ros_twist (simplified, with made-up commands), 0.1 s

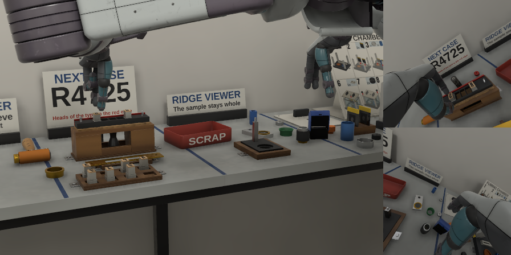R 602 10 960, 0 0 -100, 100 0 0, 119, tips 21 -14 152, 30 130 154, 6 130 155. L 586 617 951, 3 2 -100, -95 -30 -4, 14, tips 22 -34 153, 24 -80 154, 9 -56 78. Base. Camera -892 609 1240, 96 -15 -24, -16 -99 -1

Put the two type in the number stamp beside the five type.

right_twist: {linear: {x: 0.000, y: 0.000, z: 0.000}, angular: {x: 0.00, y: 0.00, z: 0.00}}
right_gripper: {position: 0.119}
right_thumb: {thumb_x: 0.000, thumb_y: 0.000, thumb_z: 0.000}
right_index: {index_x: 0.000, index_y: 0.000, index_z: 0.000}
right_middle: {middle_x: 0.000, middle_y: 0.000, middle_z: 0.000}
left_twist: {linear: {x: -0.205, y: -0.068, z: -0.020}, angular: {x: -0.01, y: -0.02, z: -0.06}}
left_gripper: {position: 0.013}
left_thumb: {thumb_x: 0.000, thumb_y: 0.000, thumb_z: 0.000}
left_index: {index_x: 0.000, index_y: 0.000, index_z: 0.000}
left_middle: {middle_x: 0.000, middle_y: 0.001, middle_z: 0.029}
cmd_vel: {linear: {x: 0.000, y: 0.000}, angular: {z: 0.00}}
